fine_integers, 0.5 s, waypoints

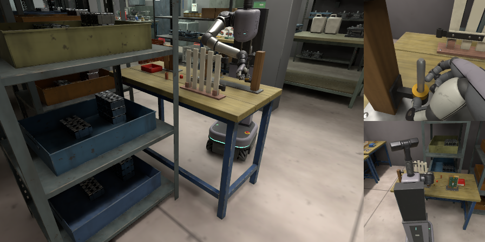R 493 179 863, 26 67 -70, 92 -39 -3, 20, tips 14 17 90, 14 62 91, 6 37 62, -9 34 55. Base. Camera 1881 516 1273, -77 -45 -46, -51 86 1
49348,17872,86305,-21226,-13945,-8720,2029,1351,1658,9048,1363,6218,9120,556,3677,6160,-862,3367,5512,0,0,0

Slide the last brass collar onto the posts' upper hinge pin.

49385,10050,92498,-21499,-13955,-8492,2017,1338,1710,9059,1366,6247,9124,558,3672,6284,-865,3364,5559,0,-4,1
